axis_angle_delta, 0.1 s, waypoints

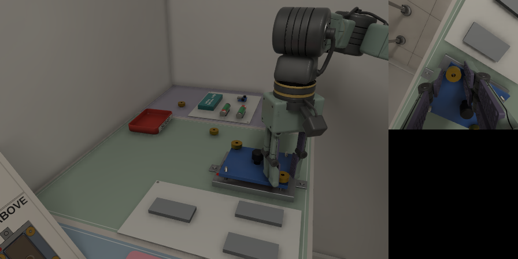R 636 61 880, 0 0 -100, 94 35 0, 34. Camera 709 532 1204, 17 -87 -46, -98 -18 -3

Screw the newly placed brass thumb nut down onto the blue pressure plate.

position: 0.0 0.1 0.0; rotation: 0.00 0.00 1.00 56.2
